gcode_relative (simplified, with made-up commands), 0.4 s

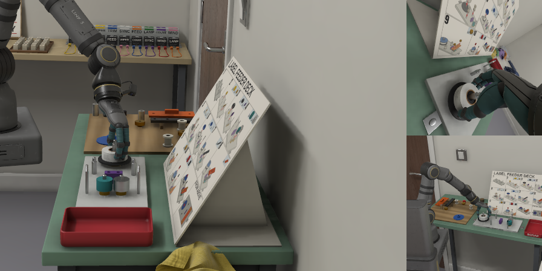R 309 -317 43, -10 -2 -99, 9 -100 1, 51, tips 13 4 105, 20 68 106, 6 68 105. Base. Camera -42 -1750 541, 35 89 -29, 93 -35 5

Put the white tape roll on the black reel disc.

G91 G1 X0.4 Y0.1 Z-0.2 A0.0 B0.0 C0.0 S58.2
M100 (thumb) -0.9 -13.4 -0.1
M100 (index) 0.6 9.0 0.5
M100 (middle) 0.1 8.5 0.7
